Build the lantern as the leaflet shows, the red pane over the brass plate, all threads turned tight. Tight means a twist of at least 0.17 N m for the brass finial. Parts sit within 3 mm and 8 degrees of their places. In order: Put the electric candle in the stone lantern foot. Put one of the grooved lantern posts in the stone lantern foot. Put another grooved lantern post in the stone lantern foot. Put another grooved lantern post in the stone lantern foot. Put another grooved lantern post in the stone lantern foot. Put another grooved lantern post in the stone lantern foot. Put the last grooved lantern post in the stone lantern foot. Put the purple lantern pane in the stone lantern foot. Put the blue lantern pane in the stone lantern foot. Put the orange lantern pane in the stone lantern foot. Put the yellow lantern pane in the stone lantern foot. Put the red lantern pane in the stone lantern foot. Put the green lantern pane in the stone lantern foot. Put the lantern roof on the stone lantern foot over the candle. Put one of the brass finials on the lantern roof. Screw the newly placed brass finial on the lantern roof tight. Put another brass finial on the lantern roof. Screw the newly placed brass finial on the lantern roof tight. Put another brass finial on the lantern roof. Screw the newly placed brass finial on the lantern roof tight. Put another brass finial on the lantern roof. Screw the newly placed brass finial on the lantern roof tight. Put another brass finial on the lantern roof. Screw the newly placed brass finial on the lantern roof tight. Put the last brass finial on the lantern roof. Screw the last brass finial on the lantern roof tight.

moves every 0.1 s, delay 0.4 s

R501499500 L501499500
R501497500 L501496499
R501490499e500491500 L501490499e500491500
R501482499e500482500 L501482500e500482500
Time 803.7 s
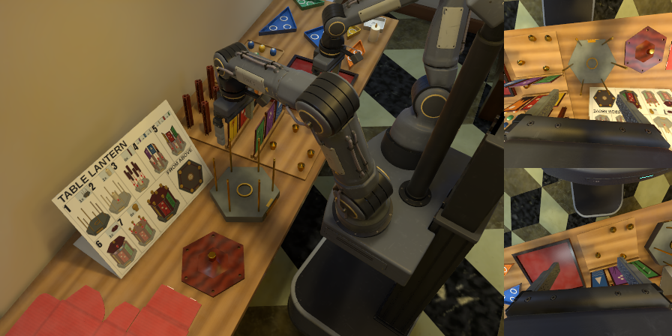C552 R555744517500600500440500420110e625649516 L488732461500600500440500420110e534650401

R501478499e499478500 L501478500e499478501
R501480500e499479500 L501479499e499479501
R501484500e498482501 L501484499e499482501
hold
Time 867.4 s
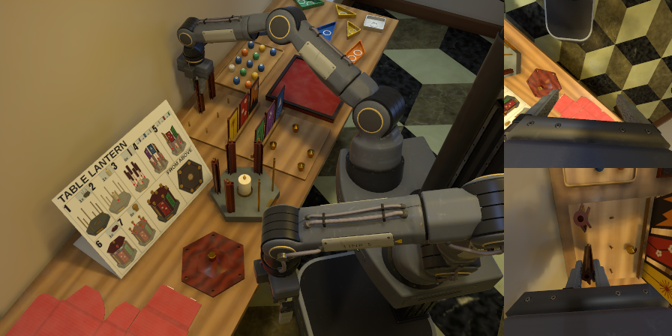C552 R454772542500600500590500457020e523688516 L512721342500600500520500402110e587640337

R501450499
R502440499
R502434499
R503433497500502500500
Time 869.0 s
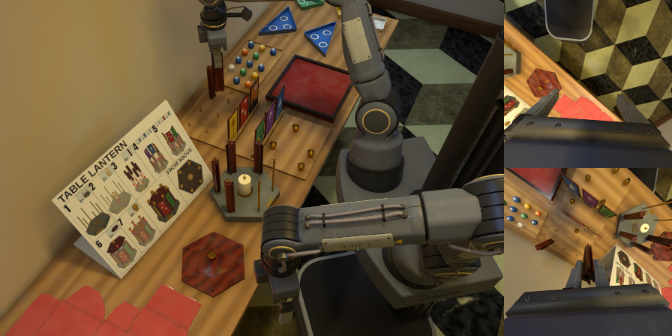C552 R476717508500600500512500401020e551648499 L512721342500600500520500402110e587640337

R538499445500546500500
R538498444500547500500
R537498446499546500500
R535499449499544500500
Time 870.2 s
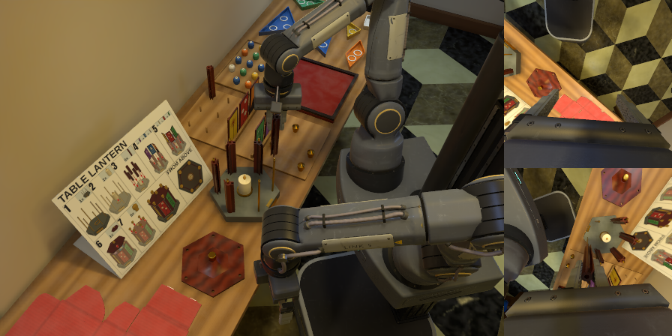C552 R515720452500600500400500500020e577639492 L512722341500600500520500402110e587640337

R501503500
hold
hold
hold
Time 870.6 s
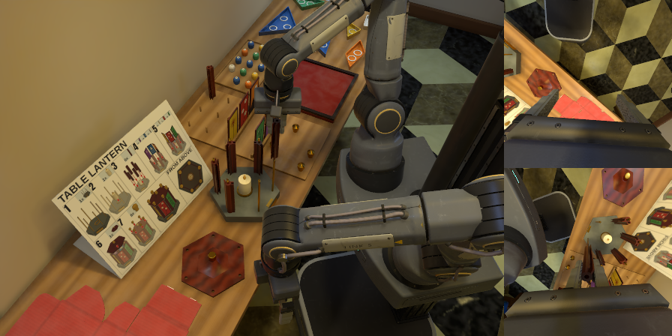C552 R515724452500600500400500500020e576639492 L512721342500600500520500402110e587640337

hold
hold
R501500501
R501500502
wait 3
R501504500500501501500
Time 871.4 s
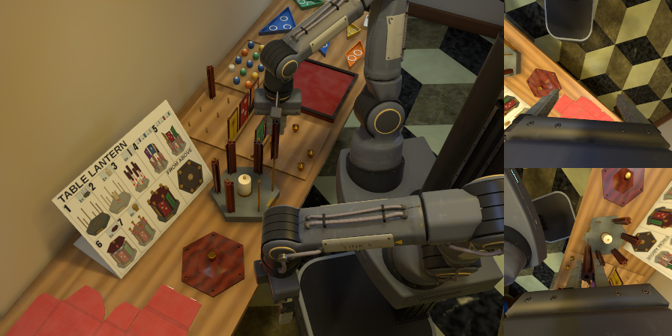C552 R515724452500600500400500500020e576639492 L512721342500600500520500402110e587640337

R501508501
R500509501500501500500
R501507501
R501504500
hold
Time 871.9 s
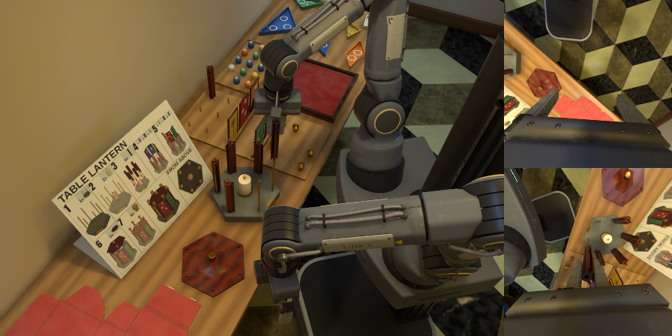C552 R515725452500600500400500501020e576639492 L512721342500600500520500402110e587640337

hold
R501512500
R501526500
R501539501
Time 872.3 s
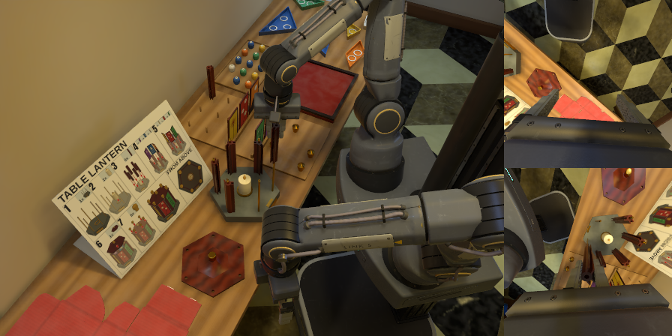C552 R515728452500600500400500502020e575639492 L512722342500600500520500402110e587640337

R501544501
R502546501
R502545501e463510497
R502541501
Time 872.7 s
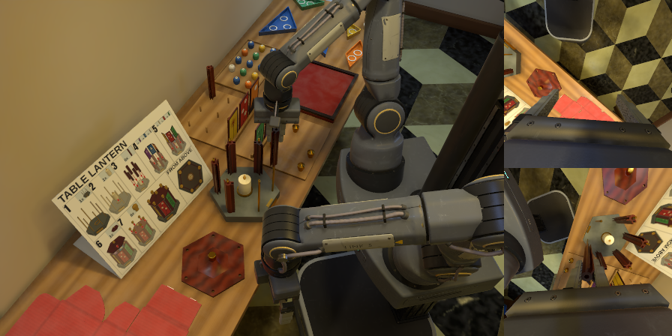C552 R515734452500600500400500501020e572639492 L512721342500600500520500402110e587640337

R501535501
R502525501
R502515501
R502507501
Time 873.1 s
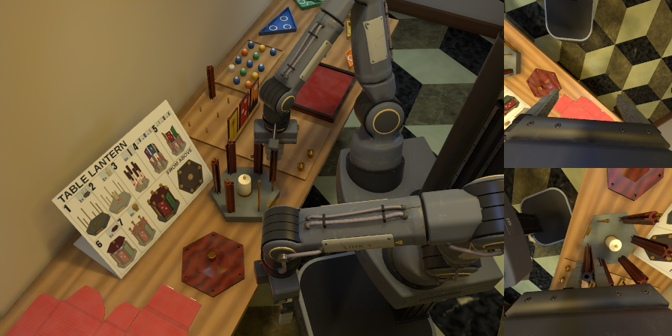C552 R515751452500600500400500502020e558642490 L512721341500600500520500402110e587640337

hold
hold
R502500501500500500514
hold
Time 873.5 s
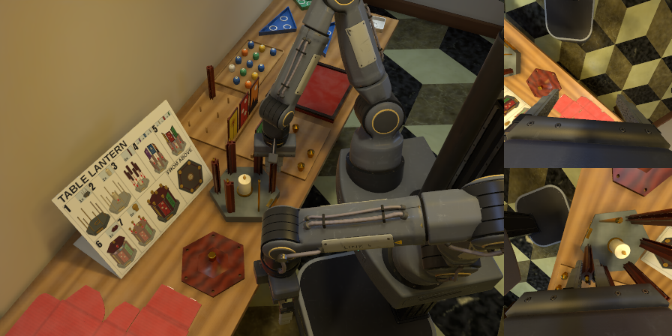C552 R515765452500600500400500502020e547645488 L512722341500600500520500402110e587640337

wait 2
R501500501
hold
R500497500
R501485500
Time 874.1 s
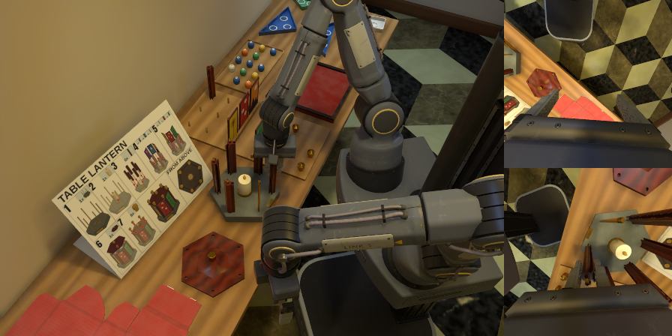C552 R515766452500600500400500501022e547645488 L512722342500600500520500402110e587640337

R501470500
R500454501
R498446505501499500518
R492452519501494500500
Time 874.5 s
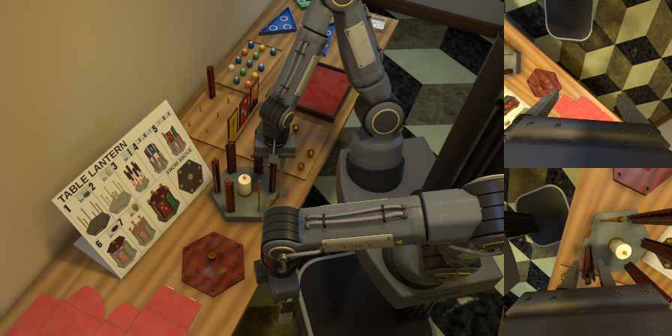C552 R515765452500600500400500502034e547645488 L512722342500600500520500402110e587640337

R484467536500489500500
R477485550500485501500
R473498556501483501500
R473504558502483501500
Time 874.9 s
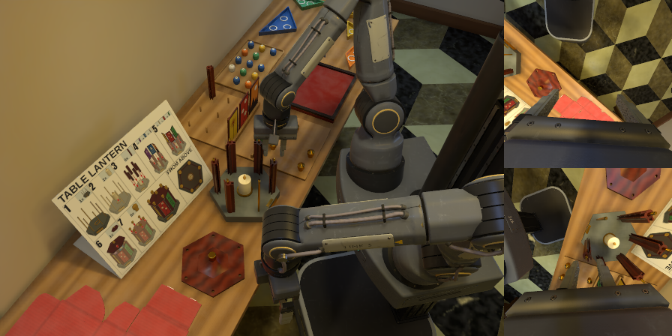C552 R514746454499600501400499500034e562640491 L512721342500600500520500402110e587640337

R473505559502483502500
R473504558502483502500
R473504558502483502500
R473505559502482501500
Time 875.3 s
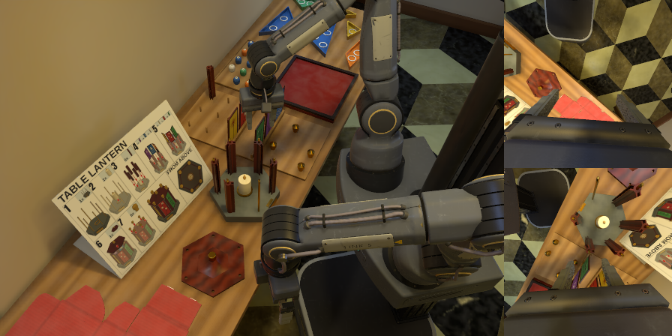C552 R505740472498600500402499481052e569640493 L512721342500600500520500402110e587640337

R473505558502482501500e477515516
R473504557502483502500e477518519
R473504559502482502500
R472504558502482501500
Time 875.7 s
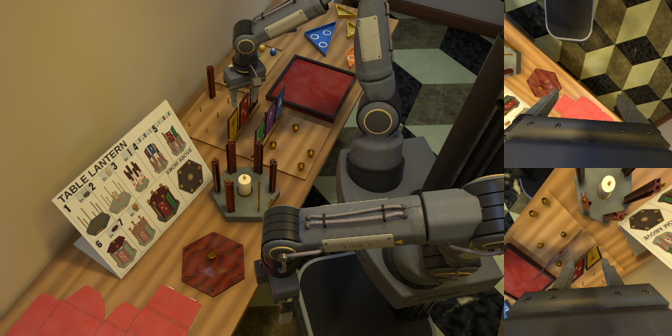C552 R493742497496600502410497457052e562642496 L512721342500600500520500402110e587640337

R472504557503483501500
R473504556503483502500
R474505555503483502500
R475511553502484501500
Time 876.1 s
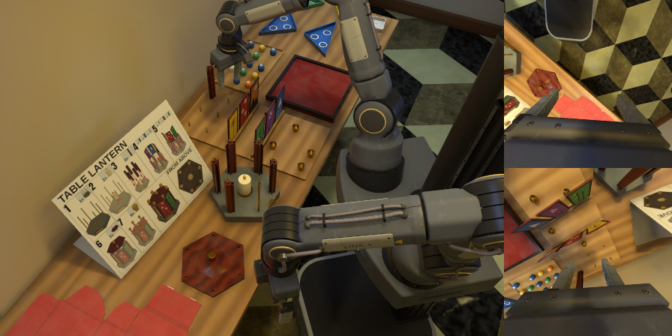C552 R480744525494600502427497432052e552649503 L512721342500600500520500402110e587640337

R477517547502486501500
R485522531502490501500
R493522513502495501500
R498516504
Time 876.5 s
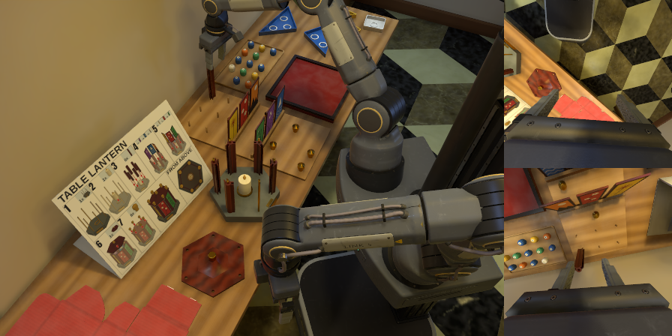C552 R468747549492600504446499416052e541662512 L512721342500600500520500402110e587640337

R500509500
R501504499
R501502499
hold
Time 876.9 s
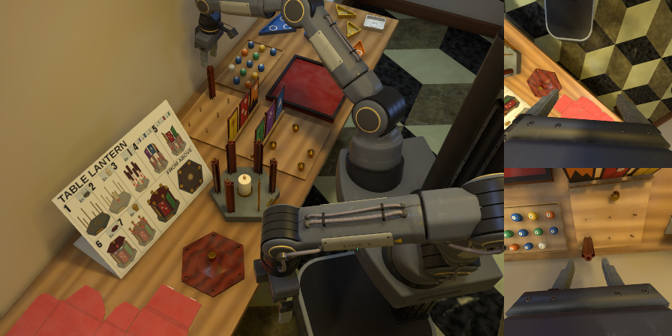C552 R462756561491599504456500410052e533677519 L512721342500600500520500402110e587640337

hold
hold
hold
hold
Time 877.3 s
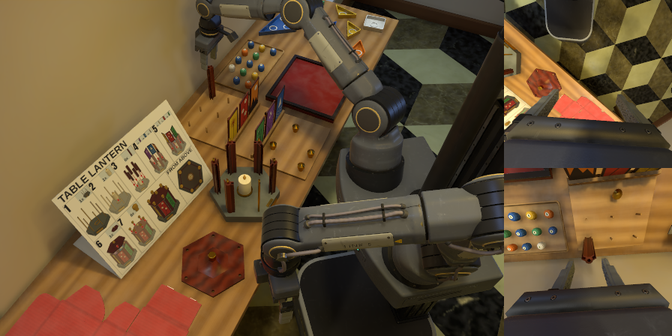C552 R462758561491599505456500410052e533678519 L512721342500600500520500402110e587640337

R500498498
hold
R501498498
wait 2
R502507499
R502516499
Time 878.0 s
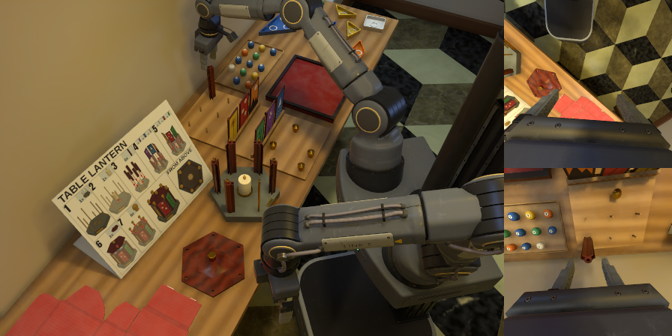C552 R462758561491599505456500410052e532678519 L512721342500600500520500402110e587640337

R502523499
R501523499
R501521499
R501517499500500500460
